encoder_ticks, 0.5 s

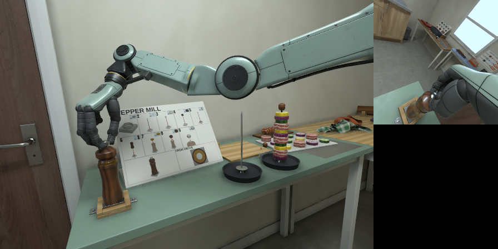R joints -1 67 43 36 -98 -67, 812 135 200, 1 0 -100, 23 97 0, 13, tips 19 39 148, 30 73 151, 7 70 149, -14 52 67. Torso joints 589. Base. Camera 404 488 325, 40 -90 -19, -92 -39 -6
2039,2815,2541,2461,932,1289,13,19,39,148,30,73,151,7,70,149,-14,52,67,589,0,0,2048

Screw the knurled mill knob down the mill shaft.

2028,2716,2748,2385,956,1532,0,24,73,134,27,52,143,7,56,142,-14,51,67,588,0,0,2048
